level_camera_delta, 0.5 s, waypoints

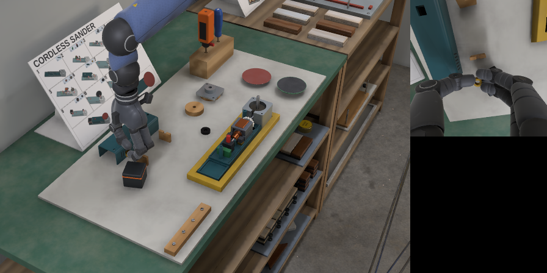R -208 1079 1259, -1 100 0, 71 1 -71, 5, tips 0 -17 159, 15 4 159, -15 15 161. Base. Camera 1158, 0 63 77, 100 0 0

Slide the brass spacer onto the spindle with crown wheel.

R662477594498500499495t500504498i500500500m500494498 B500500500
